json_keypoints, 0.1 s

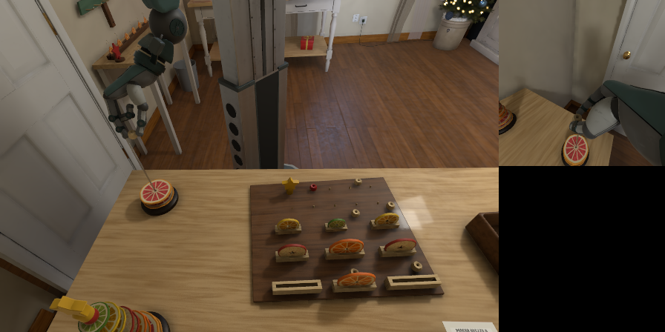R 89 -534 248, 45 -34 -83, -61 -79 0, 7, tips 16 30 124, 15 61 126, 7 44 67. Base. Camera 597 -621 564, -55 43 -71, 67 74 -7
{"arm": {"points": [34.9, -493.6, 347.7, 96.8, -523.7, 248.5, 80.5, -545.0, 248.3], "thumb": [15.8, 30.2, 124.3], "index": [15.4, 60.5, 125.8], "middle": [6.6, 43.7, 67.4]}, "base": [0.0, 0.0, 0.000]}

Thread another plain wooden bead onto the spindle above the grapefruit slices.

{"arm": {"points": [22.7, -503.5, 342.6, 81.4, -537.2, 243.0, 69.0, -552.9, 243.1], "thumb": [16.5, 35.0, 123.3], "index": [15.6, 56.0, 124.6], "middle": [6.6, 44.1, 66.8]}, "base": [-0.2, 0.0, 0.000]}
